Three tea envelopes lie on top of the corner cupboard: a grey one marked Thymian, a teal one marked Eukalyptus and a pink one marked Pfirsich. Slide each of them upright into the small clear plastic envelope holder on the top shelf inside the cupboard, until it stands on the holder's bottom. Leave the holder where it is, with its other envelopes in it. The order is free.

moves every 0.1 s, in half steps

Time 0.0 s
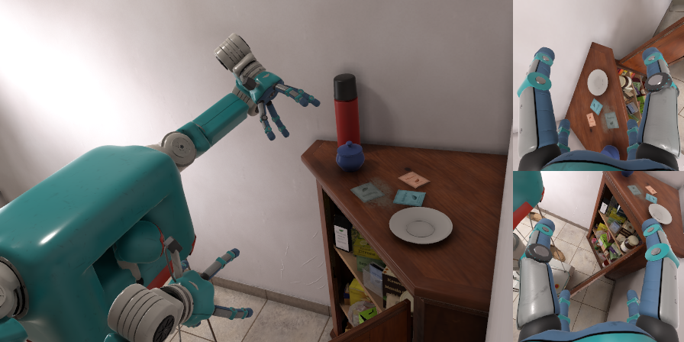C529 R459641398526557578575538446126t500427623i572500623m500572623r428500623e404663331 L506608489555567450424516437126t500573623i573500623m500427623r427500623e478619570

R499498501 L499498501
R499502501e496500493 L499502501
R499516501e491504484 L500516500e499516501
R500530500e488512478 L500532500e499532501
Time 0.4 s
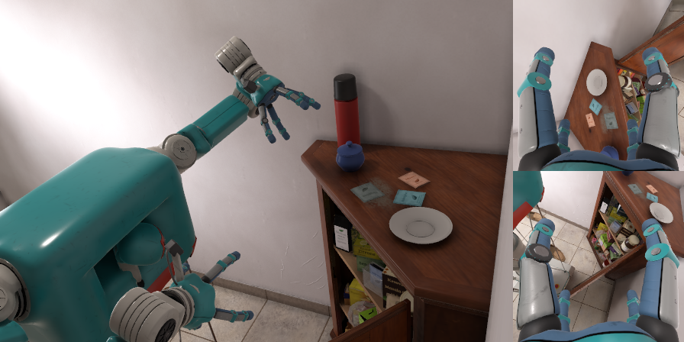C529 R459643398526557578575538446126t500427623i572500623m500572623r428500623e403664330 L506611489555567450424515437126t500573623i573500623m500427623r427500623e478621570

R499544499e485524478 L500544500e501546501
R499548499e487530480 L499548501e503550500
R499548501e491532484 L497546500e503550500
R499542501e495530486 L497542500e503546497
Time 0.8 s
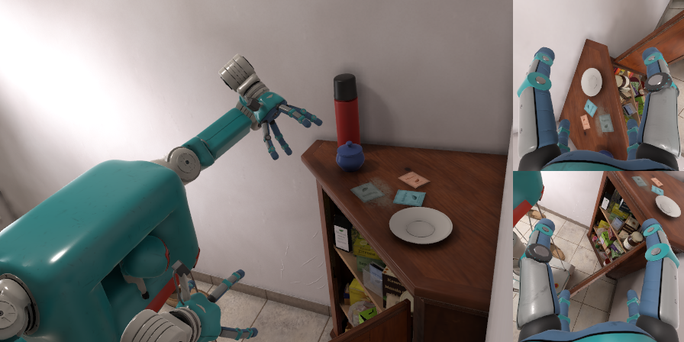C529 R459654398526557578575538447126t500427623i572500623m500572623r428500623e400670326 L506621489555567450424515437126t500573623i573500623m500427623r427500623e478631570

R499540501e496530487 L499540501e503544497
R500538500e496528487 L499540501e501544499
R499530501e498522486 L499530501e501534499
Re499508487 L497514500e500518500
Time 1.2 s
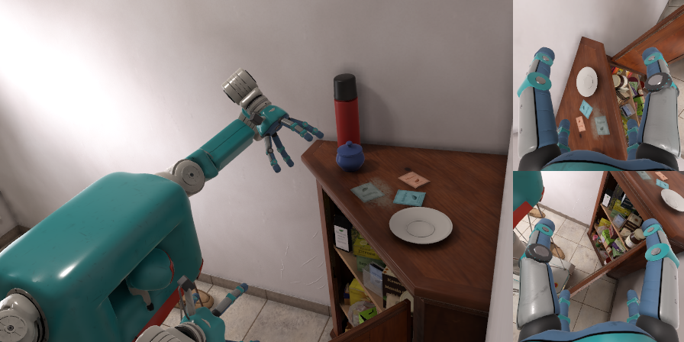C529 R459662398526557578575538447126t500427623i572500623m500572623r428500623e399675323 L506629489555567450424515437126t500573623i573500623m500427623r427500623e478640570

R497500500
hold
L499498501
hold
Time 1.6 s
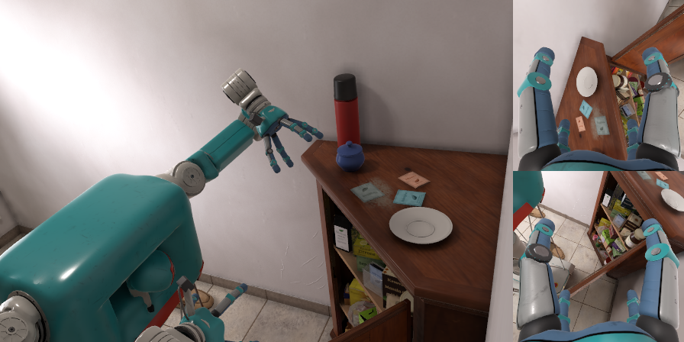C529 R459662398526557578575538447126t500427623i572500623m500572623r428500623e399675322 L506629489555567450424516437126t500573623i573500623m500427623r427500623e478640570

Lt500498500i498500500m500502500r502500500
L507504507497494506500t500490500i490500500m500510500r510500500
L518512516495484513500t500492502i491500503m500509503r509500503
L533520524493474522500t500501500i500500499m500500499r500500499
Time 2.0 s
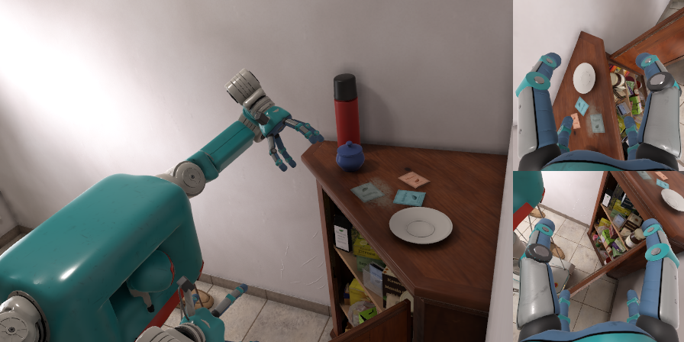C529 R459662398526557578575538447126t500427623i572500623m500572623r428500623e399675322 L509631491554569452428509431116t500565624i565500625m500435625r435500625e478641570

L541526530489466529500t500499499i498500499m500502499r502500499
L547530536487462533500i499500499m500501499r501500499
L548534537487462533500t500497499i497500499m500503499r503500499
L547534536486462532500t500496501i494500501m500506501r506500501
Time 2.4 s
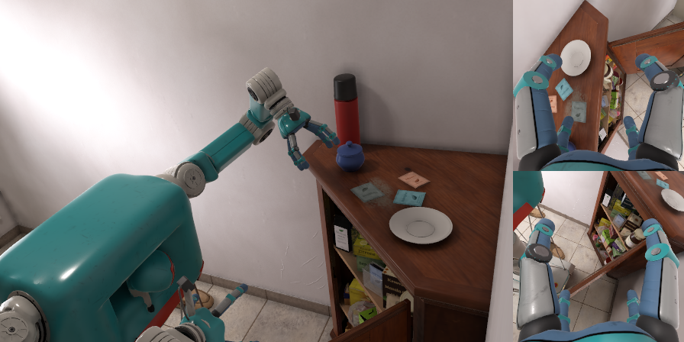C529 R459662398526557578575538447126t500427623i572500623m500572623r428500623e399675322 L519638498548578460450487414113t500564623i563500623m500437623r437500623e477644571

L545534537486460532500t500482502i472500501m500528501r528500501
L545534540486460532500t500498500i499500500m500501500r501500500
L545536540487460531500t500504499
L545536540487460531500i513500498m500487498r487500498
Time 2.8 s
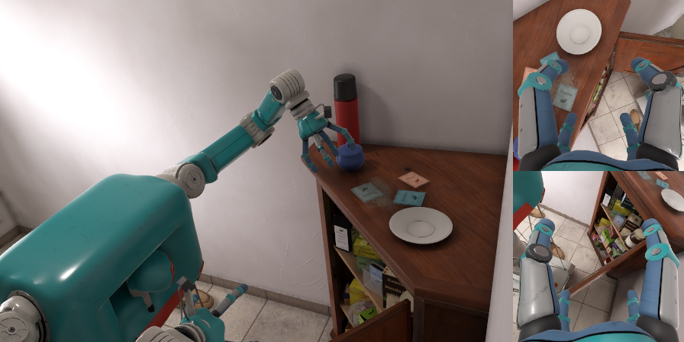C529 R459662398526557578575538447126t500427623i572500623m500572623r428500623e399675322 L528647507540585465483470406104t500560624i557500624m500443624r443500624e477647572

L542536540486460529500t500503499
L541538541485458531500
L542540543485458531500
L539540543486460529500
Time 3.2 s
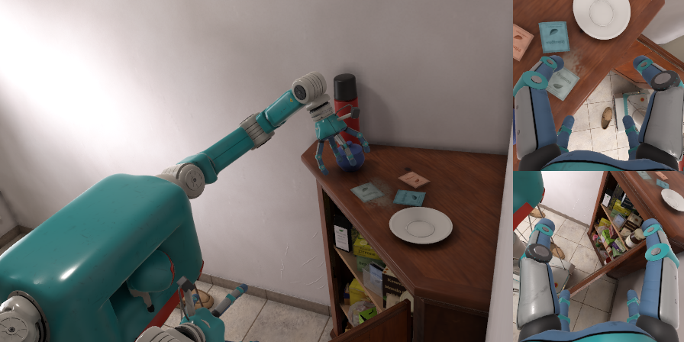C529 R459662398526557578575538447126t500427623i572500623m500572623r428500623e399675322 L537655516531589466519460411109t500561623i561500623m500439623r439500623e477649572

L538540541485460528500
L538540544485458528500
L538542544486458529500
L535540544485458528500
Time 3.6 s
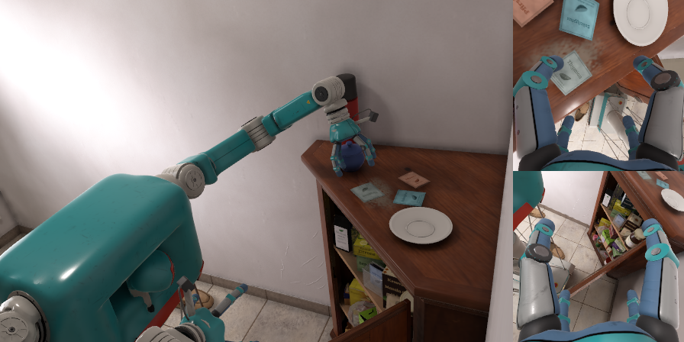C529 R459662398526557578575538447126t500427623i572500623m500572623r428500623e399675322 L545665525522591465554459427109t500561623i562500623m500438623r438500623e477651572

L534540542485458528500
L532542544485458528500e512518489
L531542542485458525500e512520489
L527538538488462522500
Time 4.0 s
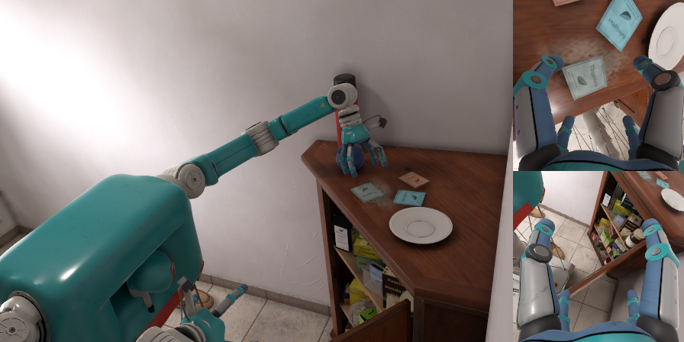C529 R459662398526557578575538447126t500427623i572500623m500572623r428500623e399675322 L552675534515590460581465453109t500561623i562500623m500438623r438500623e479655570

L520528531491470517500
L511514517495482510500
L504504507
hold
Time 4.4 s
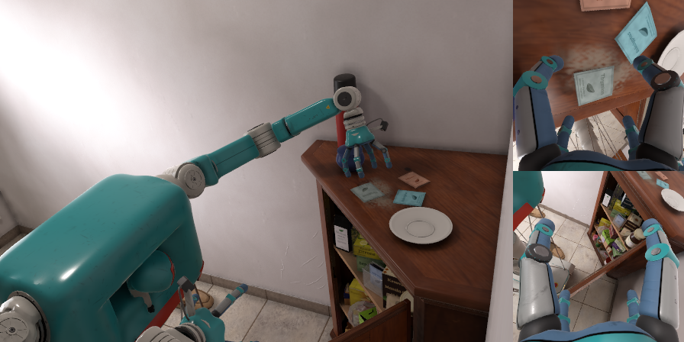C529 R459662398526557578575538447126t500427623i572500623m500572623r428500623e399675322 L555678537514590459588469463109t500561623i562500623m500438623r438500623e481656568

hold
hold
hold
L497496500
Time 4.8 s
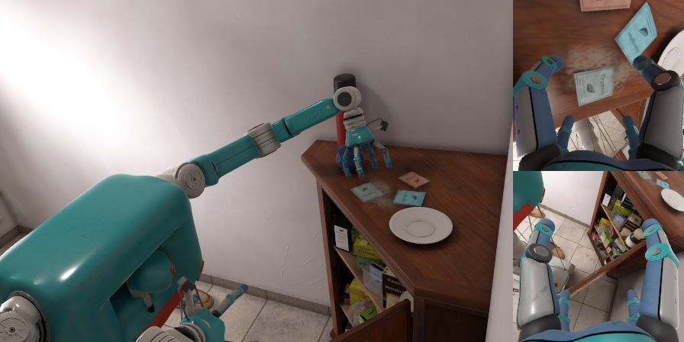C529 R459662398526557578575538447126t500427623i572500623m500572623r428500623e399675322 L555678537514590459588469463109t500561623i562500623m500438623r438500623e481656568

L496494501
hold
hold
hold
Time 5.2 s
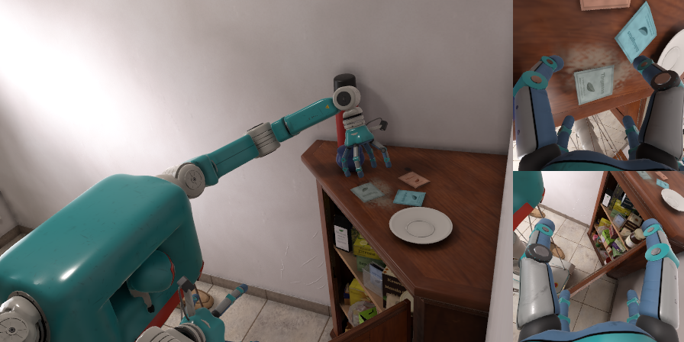C529 R459662398526557578575538447126t500427623i572500623m500572623r428500623e399675322 L554677537514590459588469463109t500561623i562500623m500438623r438500623e480656569

L497504479
L496514457500498500500
L497526443
L496532446499498501500
